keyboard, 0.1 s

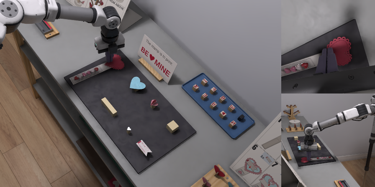R -41 1008 865, 0 100 -1, 91 1 41, 1. Base. Camera 1040, 7 82 57, 100 -9 0

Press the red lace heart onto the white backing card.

> z3
